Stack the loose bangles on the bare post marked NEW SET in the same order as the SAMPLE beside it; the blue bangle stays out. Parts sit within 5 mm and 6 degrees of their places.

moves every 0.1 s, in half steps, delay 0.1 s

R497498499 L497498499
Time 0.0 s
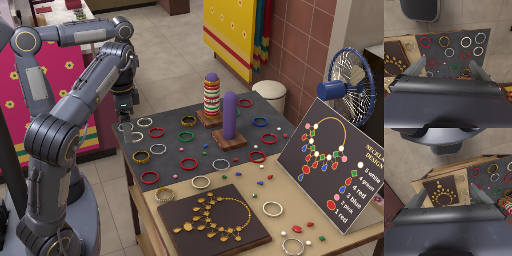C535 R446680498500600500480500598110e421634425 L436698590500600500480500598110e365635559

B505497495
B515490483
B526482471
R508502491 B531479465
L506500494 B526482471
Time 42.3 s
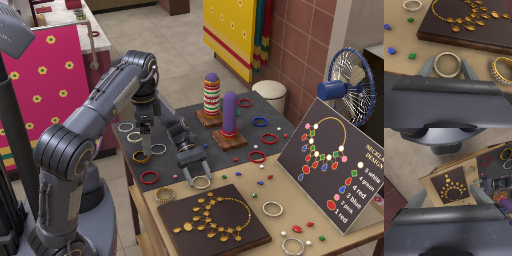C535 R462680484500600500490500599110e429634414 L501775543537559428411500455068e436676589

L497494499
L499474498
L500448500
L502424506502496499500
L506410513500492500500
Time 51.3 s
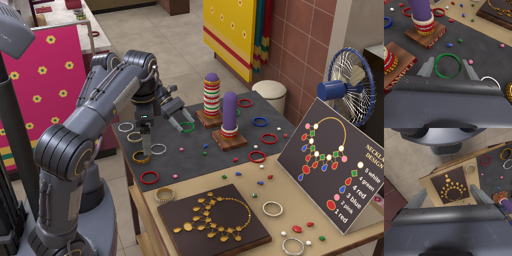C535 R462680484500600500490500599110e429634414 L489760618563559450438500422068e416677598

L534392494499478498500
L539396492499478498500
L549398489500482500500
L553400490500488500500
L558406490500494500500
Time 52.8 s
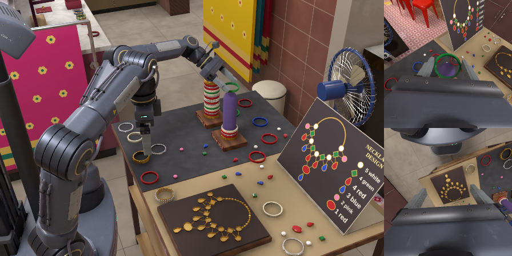C535 R462680484500600500490500599110e429634414 L535711611573559465457500410068e432664583

hold
hold
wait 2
L499516498
L499534498
L499544498
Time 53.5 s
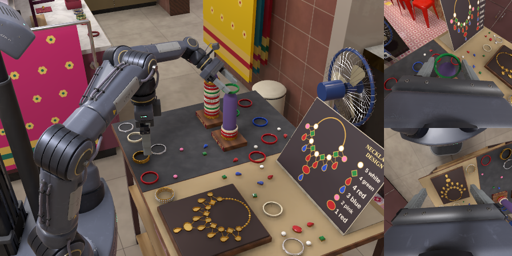C535 R462680484500600500490500599110e429634414 L535714611573559465457500410068e432665583

L497542497
L497542497
L497546497
L497560499
L497572499501500502500
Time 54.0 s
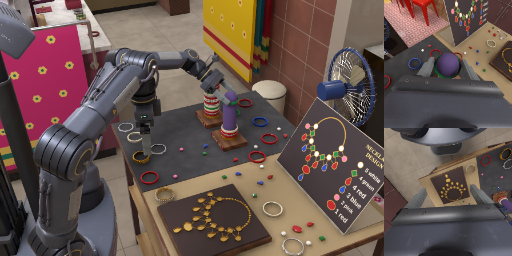C535 R462680484500600500490500599110e429634414 L535727611573559465457500410068e432668585

L499584498
L499590496500500500500
L497588497
L497572499
L497554499
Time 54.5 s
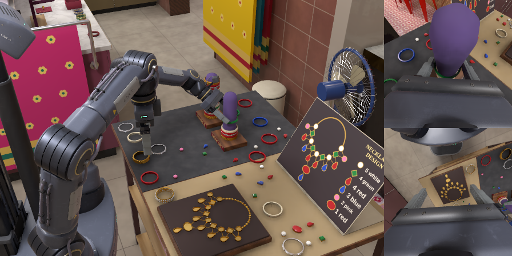C535 R462680484500600500490500599110e429634414 L535750611573559465456500410068e435678590

L497536499500500500519
L499516498
L499504498
hold
hold
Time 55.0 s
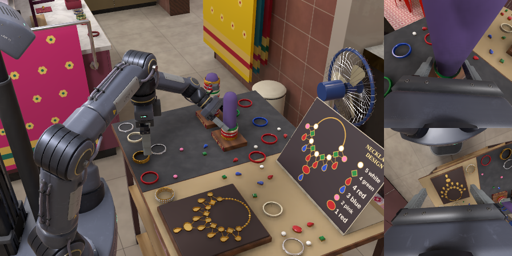C535 R462680484500600500490500599110e429634414 L535757611573559465456500410082e436684592

hold
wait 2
L481482506
L459466515
L437450520502502499500
L426446511500504500500
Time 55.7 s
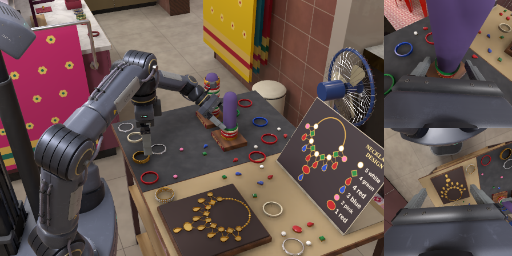C535 R462680484500600500490500599110e429634414 L531754613573559465457500410087e433680592

L423454476500510500500
L430468438500516500500e446446488
L447482410500520500500
L463492394500524500500
L481498385498528501500
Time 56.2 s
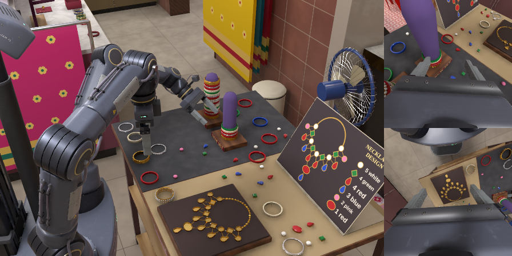C535 R462680484500600500490500599110e429634414 L513744603569559458447501415087e420666590

L493500383498532501500
L503502384500532500500
L512500385500530500500
L522500390500526500500
L531502390500522500500
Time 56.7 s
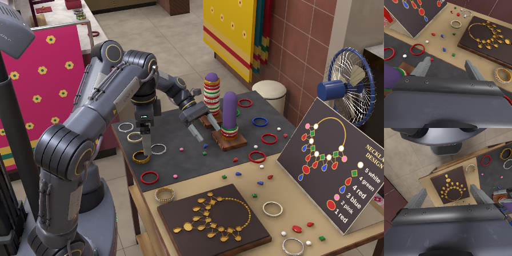C535 R462680484500600500490500599110e429634414 L512744573555559441427500432087e422661585

L539502396500516500500
L545502396498512501500
L552502404500506500500
L559502408
L563502413499500498500
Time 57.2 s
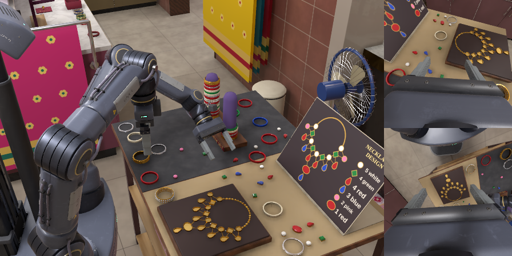C535 R462680484500600500490500599110e429634414 L524745545546559433418500443087e434663580

L569504418
L576510420e566534469
L577516426e570540461
L580524429e572546455
L578530436e571554453
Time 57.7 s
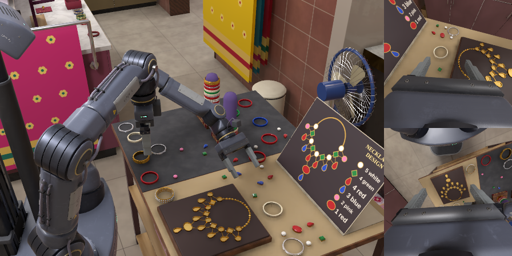C535 R462680484500600500490500599110e429634414 L543748523546558433417500444087e451671571

L569542447
L556550457
L537548470
L520540483
L508522493
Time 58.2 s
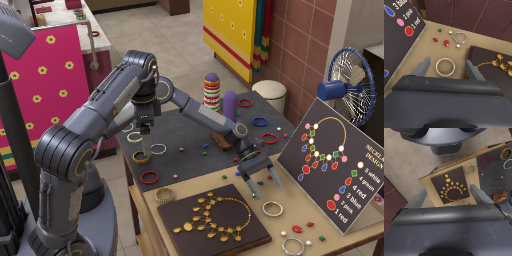C535 R462680484500600500490500599110e429634414 L560760509546558433417500444087e467686561

L501506497
hold
hold
hold
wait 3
L503522495
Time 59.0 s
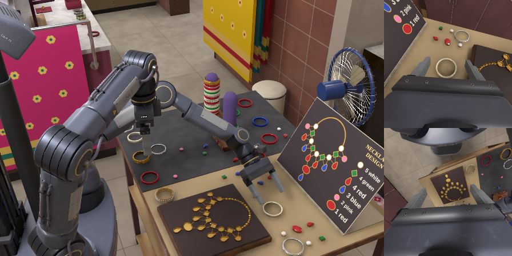C535 R462680484500600500490500599110e429634414 L561763508546558433418500443087e468688560

L508546491501502502500
L509558489
L505548490502500499479
L501530496
L499510498
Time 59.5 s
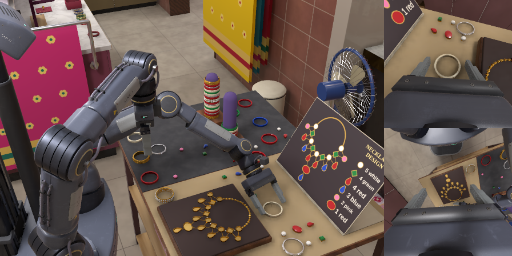C535 R462680484500600500490500599110e429634414 L563775506545559433417500444087e472697558

L500502500
hold
L497500499
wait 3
L497498499
L497494499
L497474499
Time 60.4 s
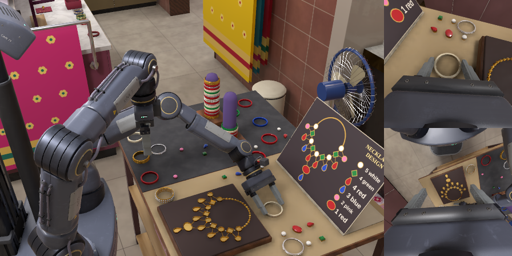C535 R462680484500600500490500599110e429634414 L563775507545559433417500444068e472698558

L498448501
L495426512500498500500
L491414526500494500500
L485414545500494500500
L481418558500492500500
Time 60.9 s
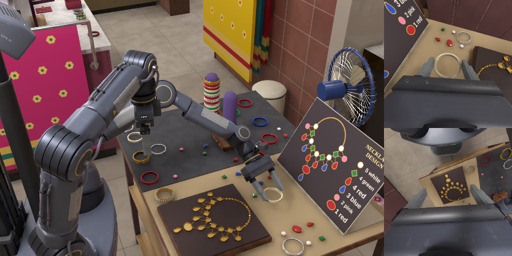C535 R462680484500600500490500599110e429634414 L562759511547559435419500442068e468687559

L478426572500490500500
L476432579500490500500
L476438583498488501500
L475442587500486500500
L474446590500486500500
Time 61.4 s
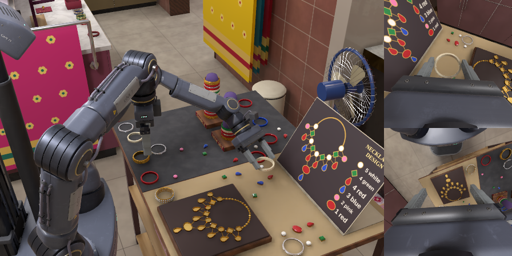C535 R462680484500600500490500599110e429634414 L557740531554559440425500433068e456672566

L473448588500484500500
L474450590500482500500
L474452590500482500500
L473454594500482500500
L471456595500482500500
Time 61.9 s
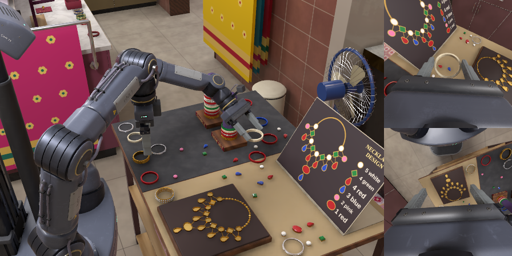C535 R462680484500600500490500599110e429634414 L550727556563559449437500422068e443663571

L471456595500484500500
L473458594500484500500e470492518
L473460594500486500500
L471464595500488500500
L473466594502490499500
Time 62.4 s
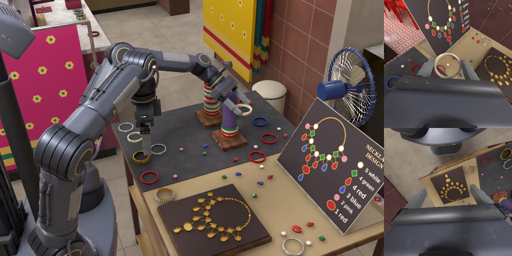C535 R462680484500600500490500599110e429634414 L543717583569559458449499414068e434659576

L472468597502490499500
L473476588500492500500
L475484581500494500500
L482494562500496500500
L487500544500496500500
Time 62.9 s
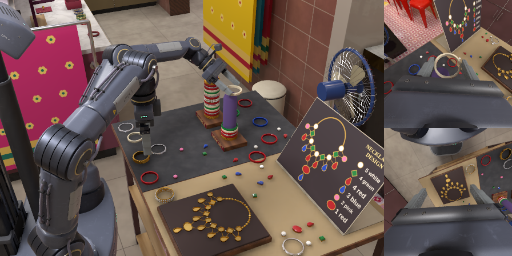C535 R462680484500600500490500599110e429634414 L536711607572559464455500411068e432662580

L492500521
hold
hold
hold
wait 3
L497516497
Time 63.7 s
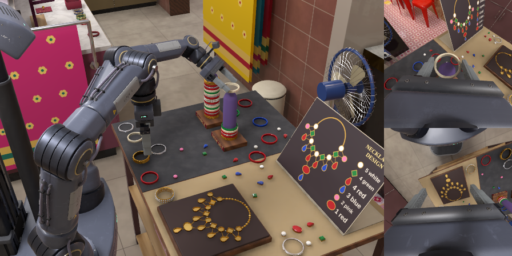C535 R462680484500600500490500599110e429634414 L535711611573559465456500410068e432665583

L498536494
L498548494
L497550497
L497554499
L497562499
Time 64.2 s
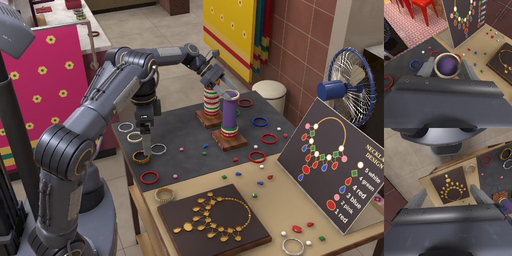C535 R462680484500600500490500599110e429634414 L535721611573559465456500410068e432667584

L499578498
L497594497
L497598497
L497586499
L497570499
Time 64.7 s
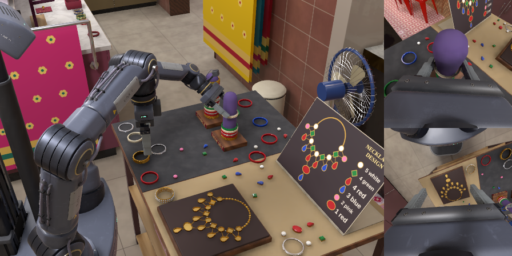C535 R462680484500600500490500599110e429634414 L535743611573559464456500410068e435676589

L499546498502500499519
L499520498
hold
hold
L497498499
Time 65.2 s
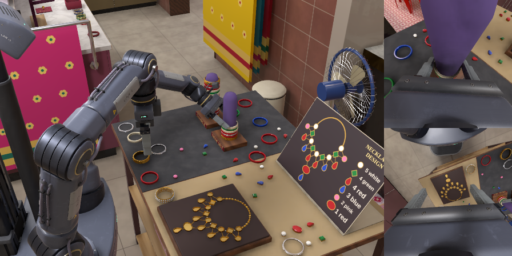C535 R462680484500600500490500599110e429634414 L535754611573559465456500410068e436682591

hold
hold
hold
L479482507
L459466515498500501500
L438452515
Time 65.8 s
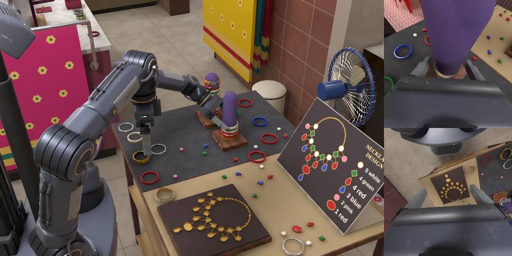C535 R463681484500600500490500599110e429634414 L533754612573559465456500410087e435680591

L427448502500504500500
L429454468503506501500
L437468432501508502500
L455482403501512504500
L470492392501514504500
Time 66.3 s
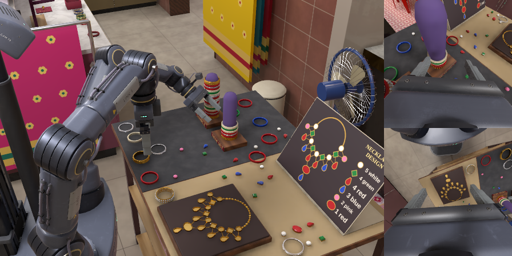C535 R462680484500600500490500599110e429634414 L516742607571560463453500412087e422665588

L485498383504516505500e485466473
L491502383504516505500
L499502383504518505500
L505502387504520505500
L511502388504518505500
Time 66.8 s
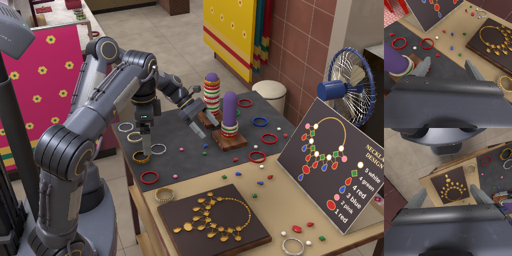C535 R462680484500600500490500599110e429634414 L512742577563564455441500419087e419655580

L515502388504518505500
L520502389504516505500
L526504387503514503500
L531502390503512503500
L532502396501510504500
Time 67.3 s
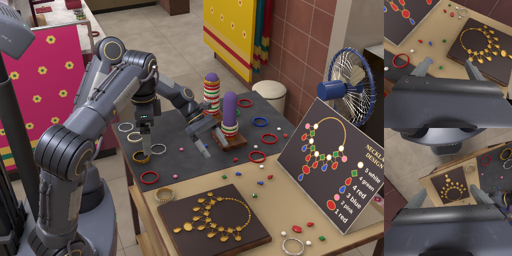C535 R462680484500600500490500599110e429634414 L518744547552568448430500429087e427653574

L537502398501506502500
L542502399502504499500
L547502402
L551502400
L554504404
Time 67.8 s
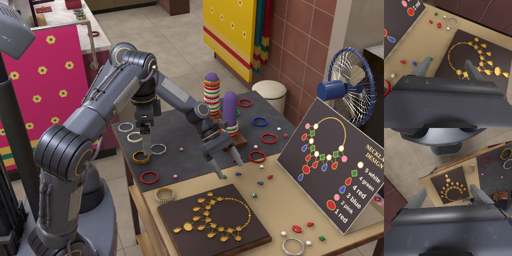C535 R462680484500600500490500599110e429634414 L529745520548569446425500433087e441655564

L556504405
L561506408
L566508410
L567512414
L569516418
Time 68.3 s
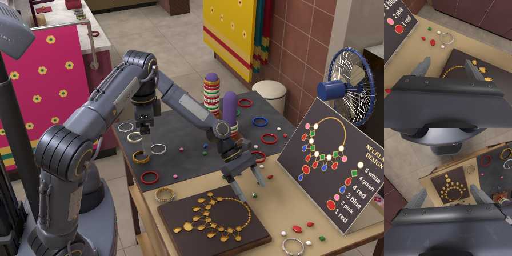C535 R462680484500600500490500599110e429634414 L545747494548569446425500433087e457661547

L570524424
L570530430
L564542438
L553550450
L538550467
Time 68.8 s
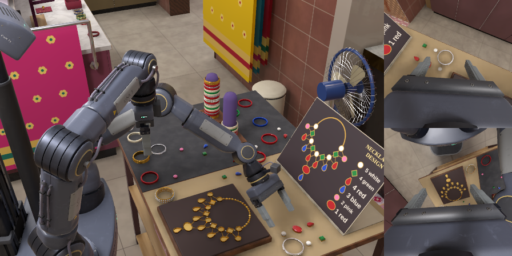C535 R462680484500600500490500599110e429634414 L564755474548570446425500433087e471676527

L523540480
L510522493
hold
L499498503
hold
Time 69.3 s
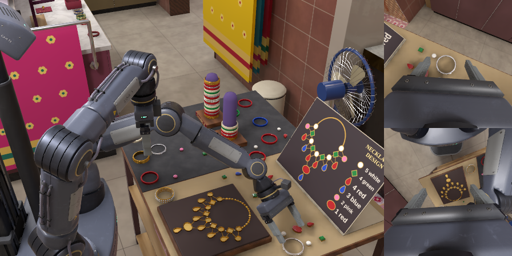C535 R462680484500600500490500599110e429634414 L570763468548569446426500433087e475686521

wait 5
L499498503
hold
hold
hold
L505522494
L512546490
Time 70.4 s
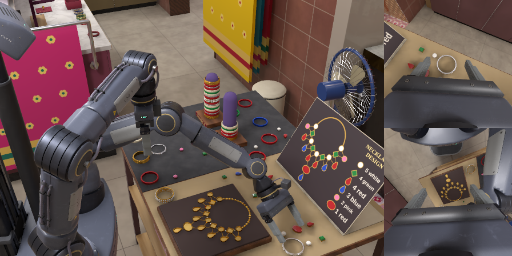C535 R462680484500600500490500599110e429634414 L570763469548569446426500433087e475686521

L512558490
L510548491500500500479
L505530494
L499512498
hold
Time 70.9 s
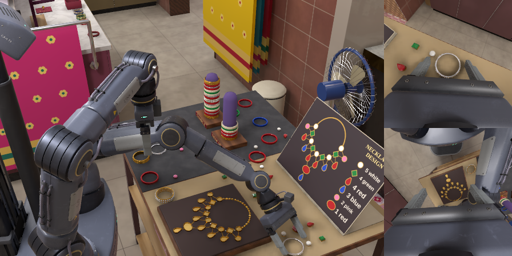C535 R462680483500600500490500599110e429634414 L573776466548570446425500433082e478698518

hold
hold
L498498501500500500495
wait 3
L497492499
L498472501
L497448503
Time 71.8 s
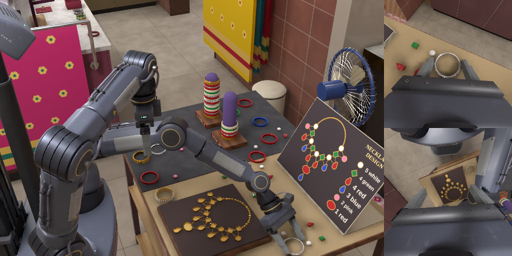C535 R462680484500600500490500599110e429634414 L573776466548570446425500433070e478698518

L493426519
L489416537500498500500e481434533
L482418558500496500500
L478428572500496500500
L476434583500496500500
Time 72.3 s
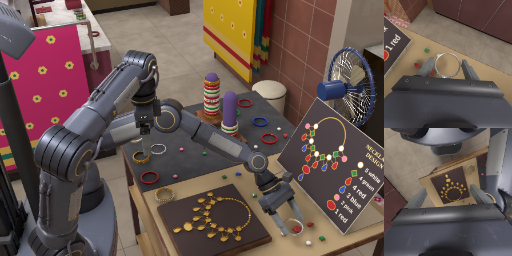C535 R462680484500600500490500599110e429634414 L571757474549569447427500432070e474683524

L475444587501494502500
L474448590499494503500
L472452592500494500500
L472454597500492500500
L473458594500492500500
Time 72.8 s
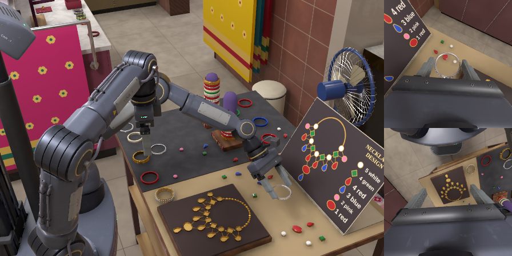C535 R462680484500600500490500599110e429634414 L565742498552569450430500428070e464668539

L472458599500492500500
L472462597500490500500
L472462597500490500500
L472464597500490500500
L474464598500490500500
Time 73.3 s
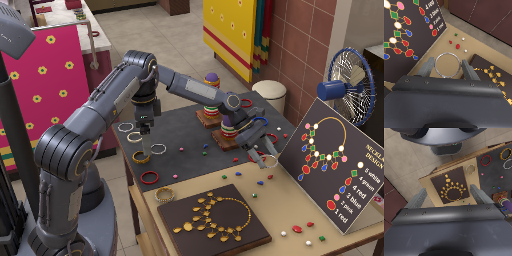C535 R462680484500600500490500599110e429634414 L558732524556569454437500422070e453658551

L472466599501490502500
L472468599501488502500
L470468599500488500500
L472468597500490500500
L472468599502492499500
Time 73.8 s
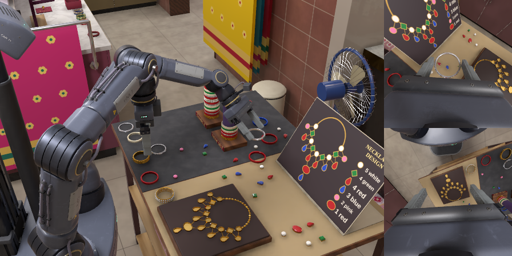C535 R462680484500600500490500599110e429634414 L550723551560569460445499416070e443654560

L472472599502492499500
L470472599500492500500
L472474597500494500500
L473472601500494500500
L471476601500494500500
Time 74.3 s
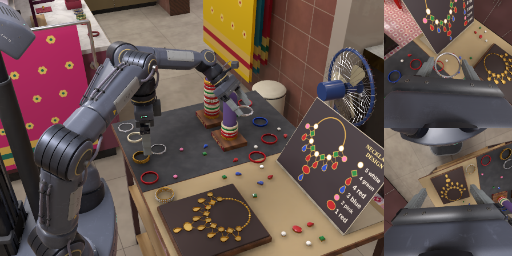C535 R462680484500600500490500599110e429634414 L542715582563570465452500412070e437655568

L470480599500494500500
L473484594
L478490582499496498500
L480496565
L485498545502498499500
